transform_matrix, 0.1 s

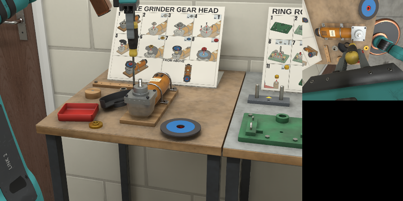R 412 -232 257, 0 0 -100, -100 1 0, 31. Camera -780 -347 532, 92 5 -38, 4 -100 -3
matrix: -0.013 -1.000 -0.002 0.412 -1.000 0.013 -0.005 -0.232 0.005 0.002 -1.000 0.257; gripper: 0.031

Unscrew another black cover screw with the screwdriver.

matrix: 0.556 -0.831 -0.002 0.412 -0.831 -0.556 0.004 -0.231 -0.004 0.000 -1.000 0.255; gripper: 0.022
